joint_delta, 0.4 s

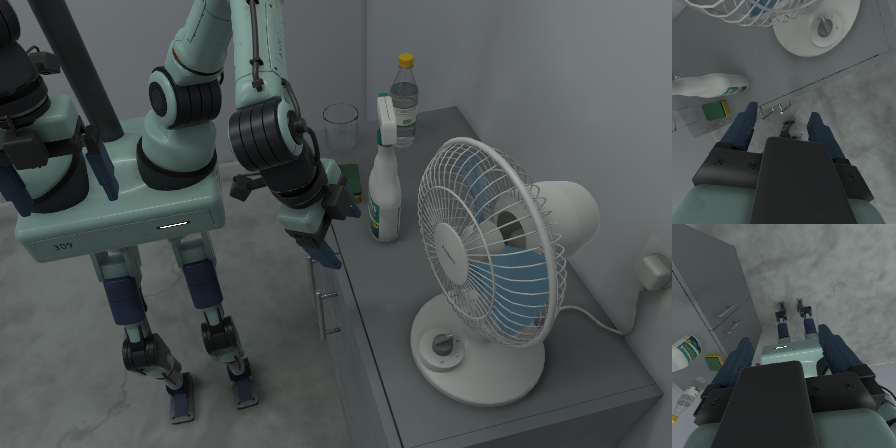R joints -44 19 3 90 -19 84 50, 295 38 327, 0 0 -100, 0 -100 0, 94. L joints 27 13 25 99 -48 76 67, 351 370 214, -11 36 -93, 78 -55 -31, 73. Torso joints 328. Camera 833 274 747, -68 13 -72, 23 97 -4

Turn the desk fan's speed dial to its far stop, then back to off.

R500500500499500501500500 L406698413414328499879495
